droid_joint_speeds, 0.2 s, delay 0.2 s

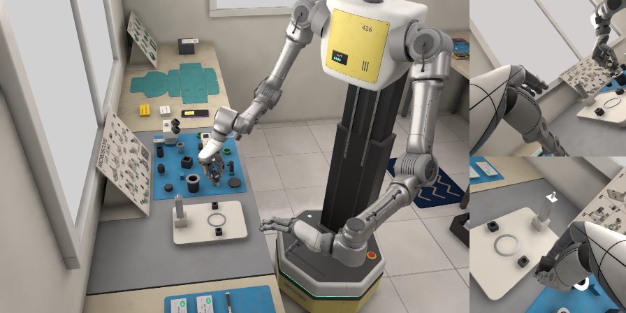R joints 9 18 -21 101 8 -75 45, 575 -239 886, -11 20 -97, 95 -25 -16, 5, tips 16 35 134, 18 64 135, 7 49 68, -11 46 60. L joints 25 23 -8 63 112 -62 -92, 672 157 927, 30 -68 -67, -27 61 -74, 104, tips 9 10 133, 25 -112 135, 6 -113 135, -11 -113 131. Torso joints 918. Base. Camera 1396 696 1891, -57 -57 -59, -71 70 1

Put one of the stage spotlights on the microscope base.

[0.17, -0.17, -0.04, -0.37, -0.27, -0.02, 0.63, 1.00, 0.000, 0.000, 0.000, 0.000, 0.000, 0.000, 0.000, 0.000, 0.000, 0.000, 0.000, 0.000, 0.00, 0.00, 0.00, 0.00, 0.00, 0.00, 0.00, 0.00, 0.000, 0.000, 0.000, 0.000, 0.000, 0.000, 0.000, 0.000, 0.000, 0.000, 0.000, 0.000, 0.000, 0.000, 0.000, 0.00]
